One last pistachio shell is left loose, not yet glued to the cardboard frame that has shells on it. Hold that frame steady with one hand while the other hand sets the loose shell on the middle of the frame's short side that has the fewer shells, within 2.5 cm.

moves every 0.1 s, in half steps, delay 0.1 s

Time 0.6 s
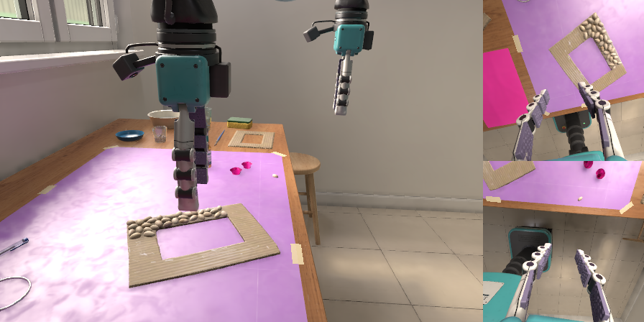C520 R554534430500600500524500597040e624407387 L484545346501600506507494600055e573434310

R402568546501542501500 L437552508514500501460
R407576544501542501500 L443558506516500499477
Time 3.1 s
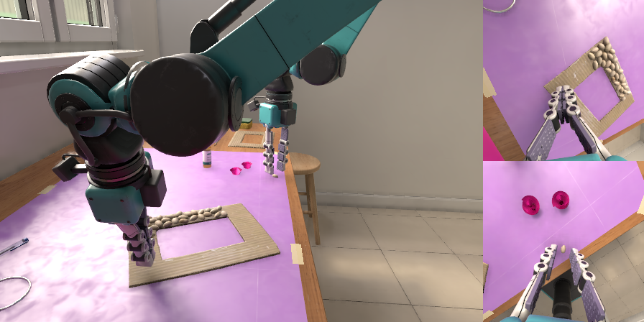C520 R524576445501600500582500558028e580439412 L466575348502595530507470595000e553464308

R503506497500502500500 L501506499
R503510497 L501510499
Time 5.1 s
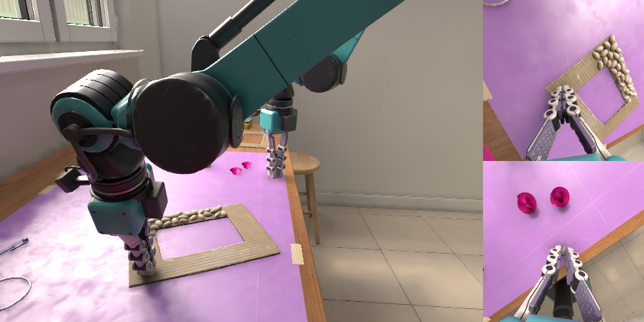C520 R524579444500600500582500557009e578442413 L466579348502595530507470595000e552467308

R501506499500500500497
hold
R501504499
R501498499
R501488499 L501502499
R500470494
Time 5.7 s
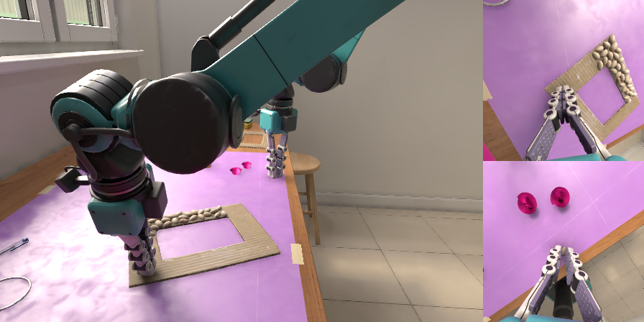C520 R524579444500600500582500557009e578442413 L466579348502595530507470595000e552467308

R498456489
R498462489
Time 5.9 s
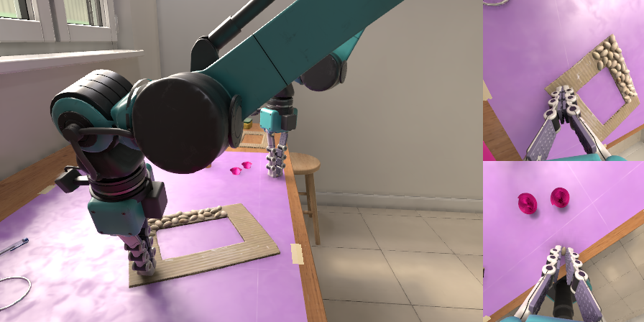C520 R524579444500600500582500557009e579441412 L466579348502595530507470595000e552467308

hold
hold
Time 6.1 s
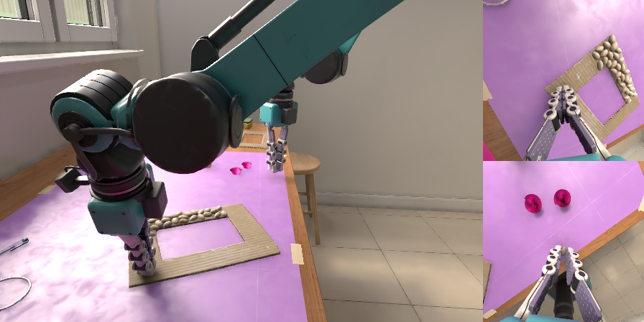C520 R524574443500600500582500557009e580438411 L466579348502595530507470595000e552467308

hold
R494494473500498500500
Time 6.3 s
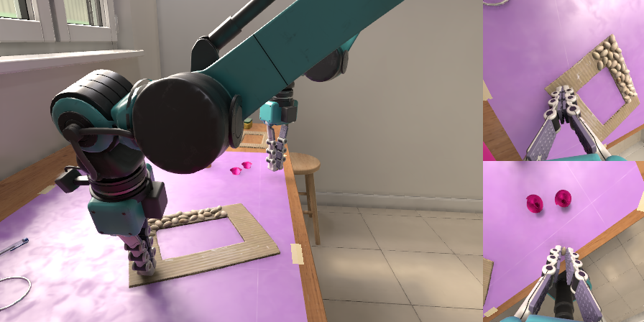C520 R524574443500600500582500557009e581438411 L466579348502595530507470595000e552467308

R487492447500496500500
R476490414500494500500
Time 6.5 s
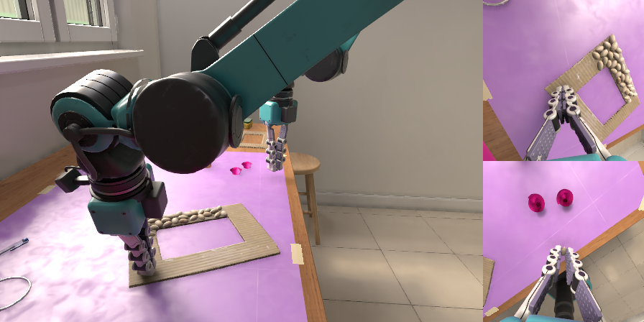C520 R523574441500600500582500557009e581438410 L466579348502595530507470595000e552467308

R471490397500492500500
R466492385500492500500
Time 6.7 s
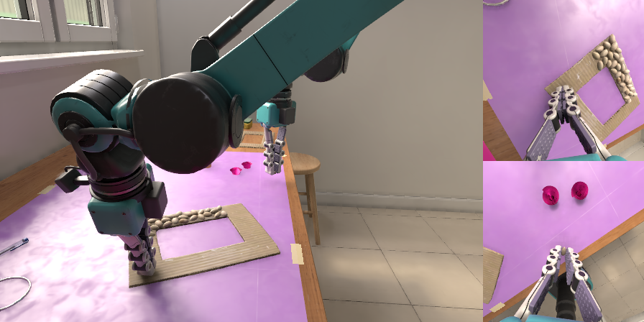C520 R522573436500600500581500558009e580437407 L466579348502595530507470595000e552467308

R466494382500492500500
R464494381500492500500
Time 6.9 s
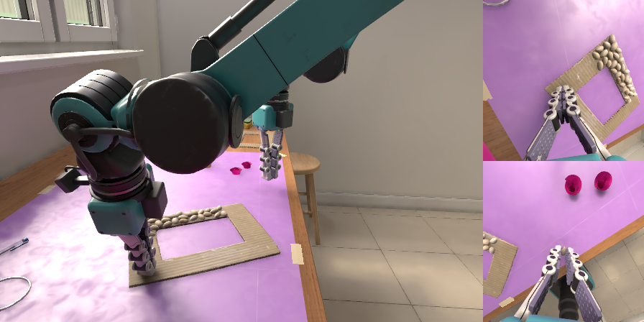C520 R518573423500600500579500561009e578436402 L466579348502595530507470595000e552467308

R464496381500492500500
R464500381500492500500
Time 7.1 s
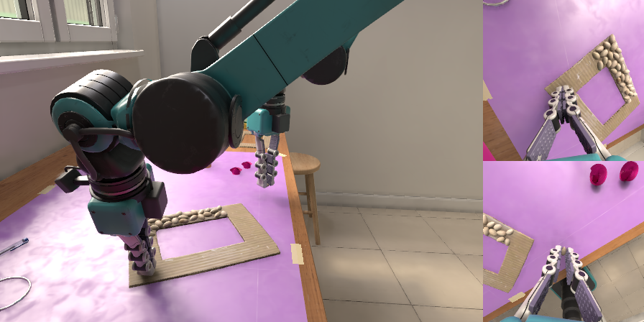C520 R515572413500600501578499563009e576436396 L466579348502595530507470595000e552467308

R466504382499492501500
R467508389499492501500
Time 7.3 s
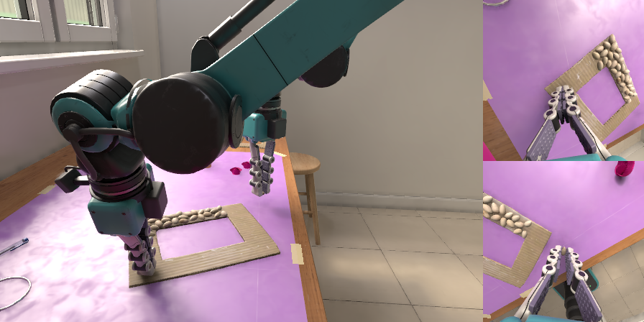C520 R511573402501600501576499565009e575436391 L466579348502595530507470595000e552467308

R472510401499492501500
R478514420499492501500
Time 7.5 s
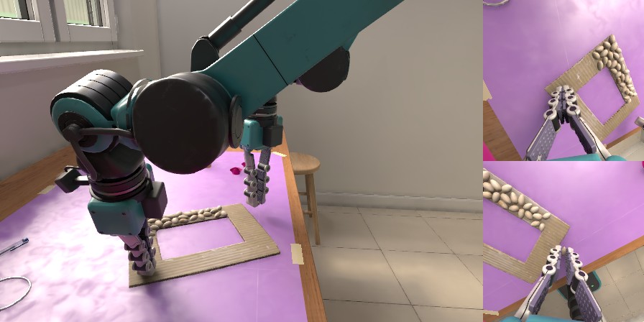C520 R508574393500600501575499567009e573437386 L466579348502595530507470595000e552467308

R484516438497492500500
R488518460499492499500
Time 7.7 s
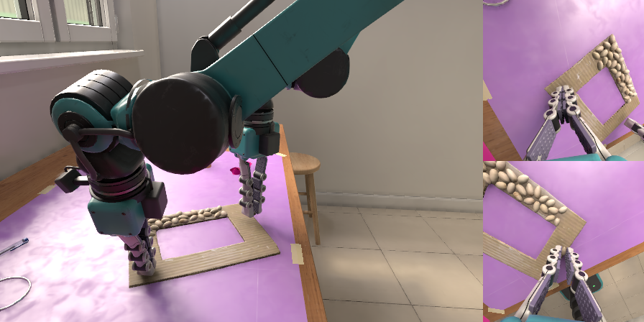C520 R506575386500600501573499568009e571438382 L466579348502595530507470595000e552467308

R494516476500492500500
R496512487
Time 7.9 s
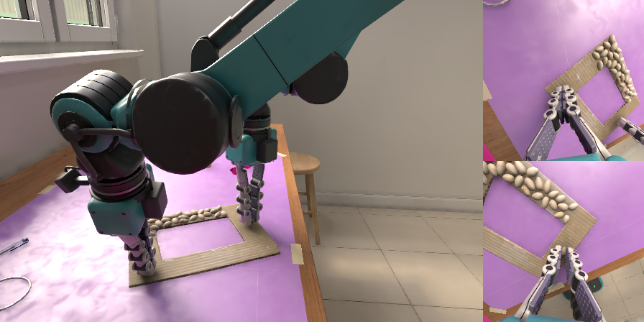C520 R505577382501600500571499570009e570440380 L466579348502595530507470595000e552467308

R500508494499496501500
hold
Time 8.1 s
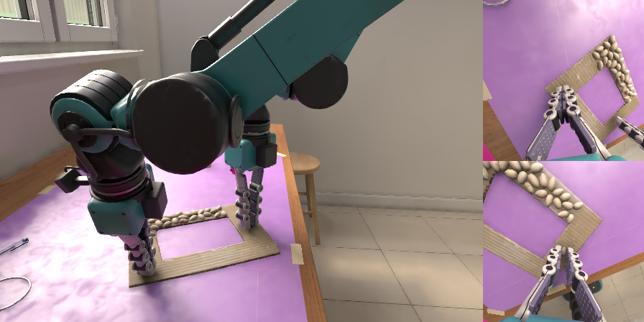C520 R505578381500600501570499571009e569441379 L466579348502595530507470595000e552467308

hold
hold
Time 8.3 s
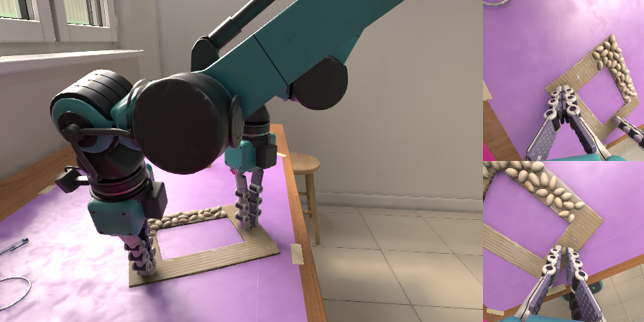C520 R505579381500600500570500572009e569442379 L466579348502595530507470595000e552467308

R500498500500500500512
hold
hold
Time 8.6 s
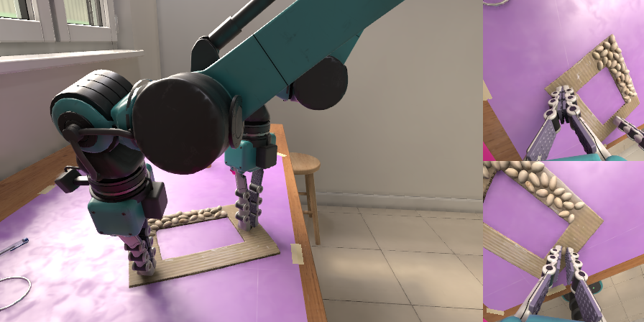C520 R505579381500600500569500572009e569442379 L466579348502595530507470595000e552467308

hold
R501496499
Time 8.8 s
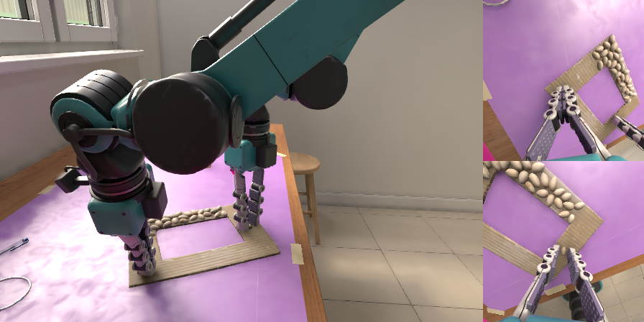C520 R505578381500600500569500572020e569442379 L466579348502595530507470595000e552467308

R501486499
R501470501500500500539 L500494497
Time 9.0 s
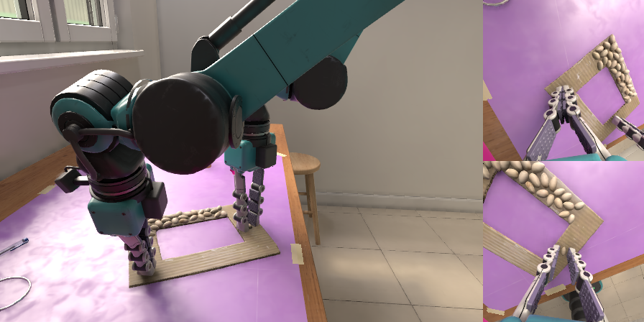C520 R505578381500600500569500572020e569442379 L466579348502595530507470595000e552467308

R501450504 L502482496
R508432515 L505458490500500500540
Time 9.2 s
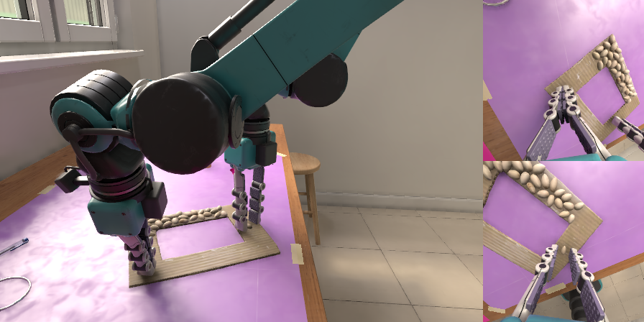C520 R505577381500600500569500572033e570440379 L466579348502595530507470595000e552467308

R517416531 L512426484500500500540
R529412549 L524406478500500500540
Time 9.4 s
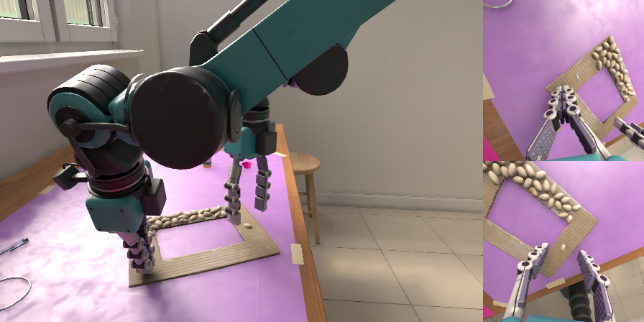C520 R505572382500600500570500572060e573437379 L466576348502595530507470595000e553465308

R534420564 L535402476500500500540
R534438564 L536416478500500500539
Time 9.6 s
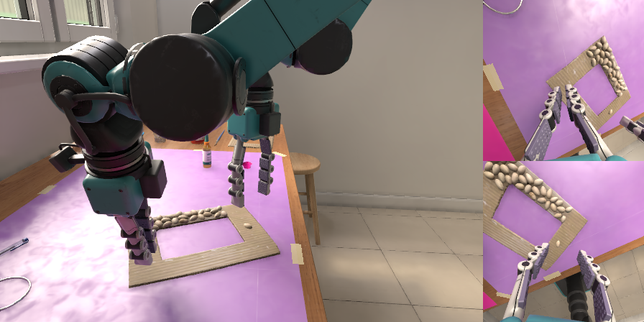C520 R507564386500600500569500572060e578431381 L467569346502595530507470595021e555458306

R527458554 L529440482
R518476535 L519464488
